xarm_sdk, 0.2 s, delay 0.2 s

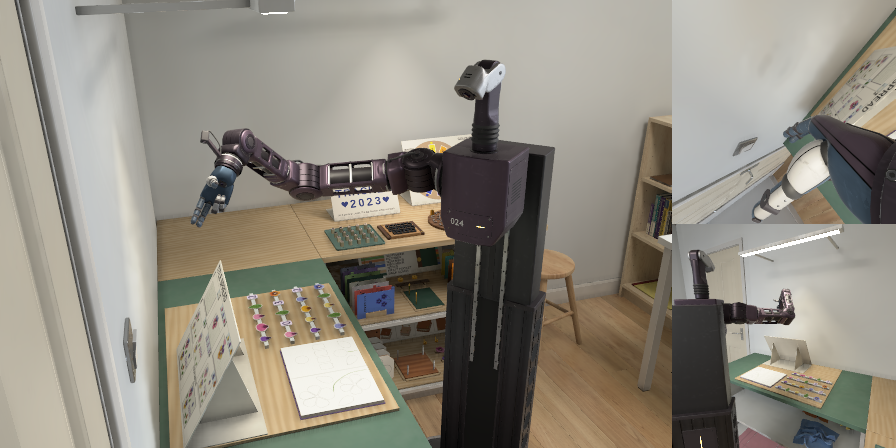R 599 -412 1348, 81 59 -5, 25 -43 -87, 81, tips 13 -11 103, 20 89 104, 5 90 105, -9 33 56, -18 33 50. Base. Camera 1459 546 1819, -75 -53 -39, -57 82 -3
arm.set_servo_cartesian([599.5, -412.1, 1348.2, -93.6, -29.6, -52.3])
arm.set_gripper_position(850)
arm.move_thumb(12.7, -10.6, 103.2)
arm.move_index(19.7, 89.0, 104.3)
arm.move_middle(5.4, 89.6, 105.3)
arm.move_ring(-8.6, 33.3, 55.7)
arm.move_little(-18.2, 32.6, 50.4)
base.move(0.0, 0.0, 0.0)

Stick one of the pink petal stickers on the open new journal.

arm.set_servo_cartesian([541.9, -463.3, 1591.0, -52.7, -38.3, -91.4])
arm.move_thumb(12.5, -10.3, 103.3)
arm.move_ring(-8.7, 33.3, 56.2)
arm.move_little(-17.8, 32.7, 50.8)
base.move(-0.2, 0.0, 0.0)
